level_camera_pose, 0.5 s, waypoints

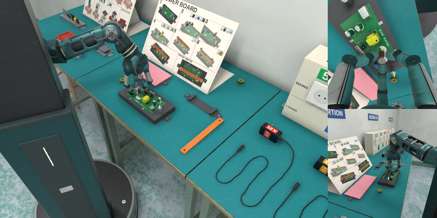R -112 679 795, 0 100 0, -96 0 27, 17, tips 0 -17 152, 14 8 152, -14 8 153. Base. Camera 754, -1 71 71, 100 2 0
R472670449500600500404500527017t500500500i500500500m500500500 B500500500

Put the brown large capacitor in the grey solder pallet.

R472675449500600500404500527002t500508496i490493494m511492494
